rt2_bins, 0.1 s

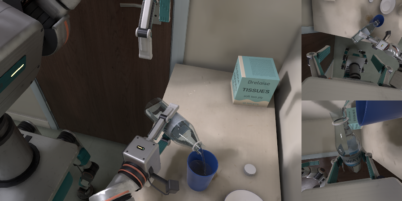R 621 106 119, 24 97 -4, 9 -6 -99, 60. L 561 159 327, 0 0 -100, 0 -100 0, 144. Camera 690 -308 629, -21 66 -72, 96 28 -1

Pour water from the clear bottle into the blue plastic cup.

0 129 127 125 120 119 128 156 128 128 128 128 128 128 0
